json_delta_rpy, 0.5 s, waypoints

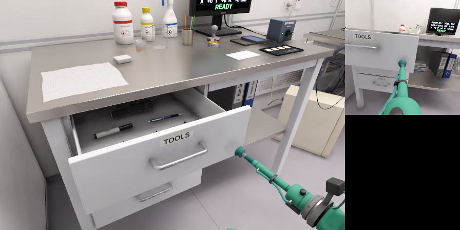R 473 176 43, 65 76 0, 74 -63 26, 40. Camera -33 215 457, 81 25 -53, 30 -95 1

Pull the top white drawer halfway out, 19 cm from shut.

{"arm": {"position": {"x": -23.3, "y": -56.1, "z": -0.2}, "rotation": {"roll": 0.1, "pitch": 0.0, "yaw": 9.5}}}
